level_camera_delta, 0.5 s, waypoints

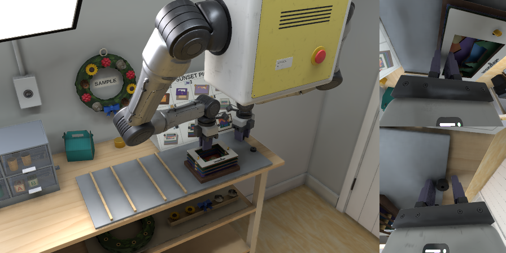R 242 790 1258, 1 100 0, 72 0 69, 37. L 69 731 1094, 0 100 0, 47 0 -88, 13. Base. Camera 814, 1 51 86, 100 -1 0

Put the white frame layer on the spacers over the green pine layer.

R500500500500500500463 L500500500500499500515 B500500500
